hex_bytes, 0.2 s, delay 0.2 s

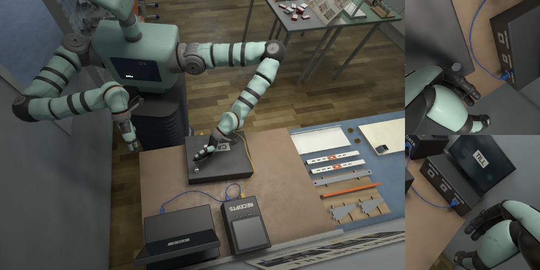R -247 683 346, 0 100 0, 26 0 -97, 27, tips 12 19 104, 18 58 105, 3 59 105. L -9 720 299, -82 -3 -58, -2 -100 7, 24, tips 12 -21 104, 18 -57 105, 4 -58 106. Base. Camera 926, 2 87 49, 100 -2 0

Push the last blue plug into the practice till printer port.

800800800800800800A97800800800800800800800800800800800800800800800B30800800800800800800800800800800800800
